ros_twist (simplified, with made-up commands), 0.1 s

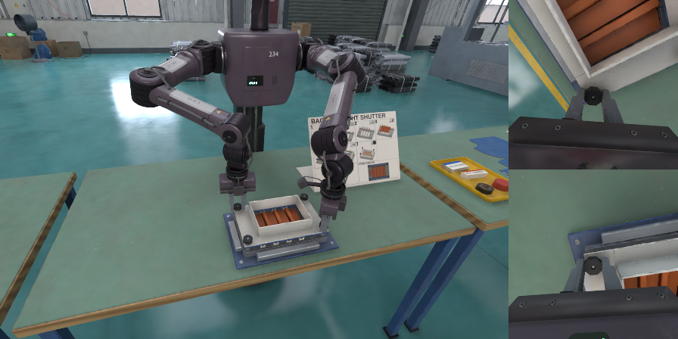R 470 -176 873, 0 0 -100, 9 100 0, 26. L 616 69 873, 0 0 -100, -85 53 0, 26. Base. Camera 1129 -311 1449, -81 23 -54, 26 97 3

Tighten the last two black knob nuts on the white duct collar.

right_twist: {linear: {x: 0.000, y: 0.000, z: 0.000}, angular: {x: 0.00, y: 0.00, z: 0.00}}
right_gripper: {position: 0.038}
left_twist: {linear: {x: 0.000, y: 0.000, z: 0.000}, angular: {x: 0.00, y: 0.00, z: 0.00}}
left_gripper: {position: 0.038}
cmd_vel: {linear: {x: 0.000, y: 0.000}, angular: {z: 0.00}}
